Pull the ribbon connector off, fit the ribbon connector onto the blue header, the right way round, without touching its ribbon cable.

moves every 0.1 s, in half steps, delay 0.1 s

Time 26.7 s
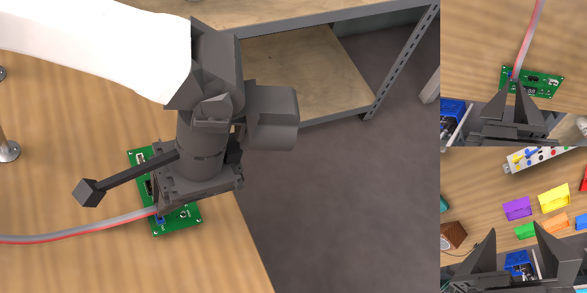C556 R520628197500600500478500597075 L499650324503600502463499593016

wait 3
L503504498
L505506496499498498500
L505506496
L502508496
L500508497500500500500
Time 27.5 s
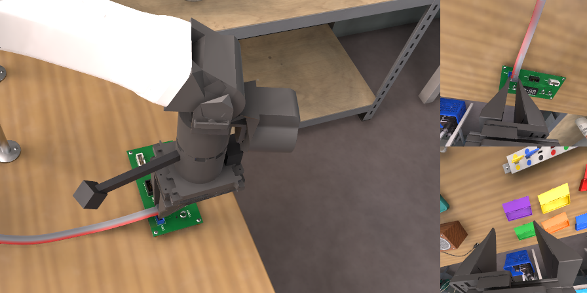C556 R520628197500600500478500597075 L499650324503600502462500593016

L500508497
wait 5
L498498497
L498492497
hold
L499496498
L500502497
L500504497
L500508497
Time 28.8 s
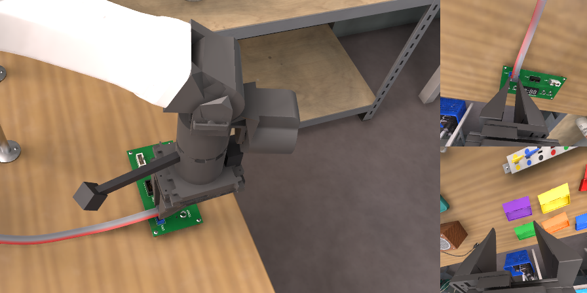C556 R520628197500600500478500597075 L499651323503600502462500593016

L502508499
L502508499
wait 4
L500508497
L498512497
L499516498
